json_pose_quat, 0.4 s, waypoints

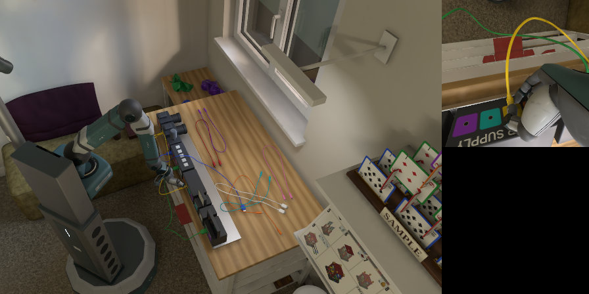R 309 -388 832, 17 -89 -43, 31 46 -83, 0, tips 19 35 106, 19 55 107, 7 45 63. Base. Camera -577 -974 2351, 61 27 -75, 44 -90 4
{"arm": {"position": [0.309, -0.388, 0.832], "rotation": [0.157, 0.088, 0.840, -0.512], "gripper": 0.000, "thumb": [0.019, 0.035, 0.106], "index": [0.019, 0.055, 0.107], "middle": [0.007, 0.045, 0.063]}, "base": [0.000, 0.000, 0.000]}

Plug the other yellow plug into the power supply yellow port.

{"arm": {"position": [0.315, -0.391, 0.834], "rotation": [0.166, 0.137, 0.832, -0.512], "thumb": [0.021, 0.059, 0.090], "index": [0.024, 0.034, 0.091]}}
